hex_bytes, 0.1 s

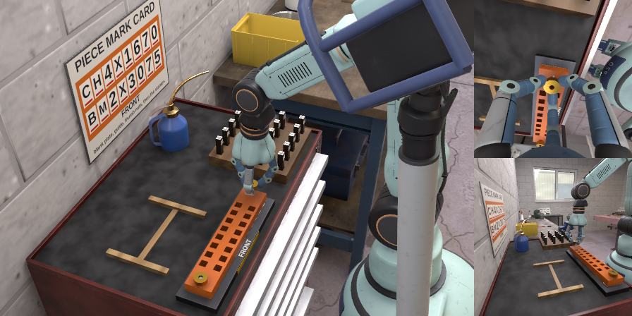R 16 853 942, -3 100 2, 72 4 -69, 22, tips 0 -20 146, 16 9 146, -16 9 146. Base. Camera 933, -1 64 77, 100 2 0

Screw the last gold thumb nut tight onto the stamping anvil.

7FC80481E800800800F3F800800800800800800800800800800800800
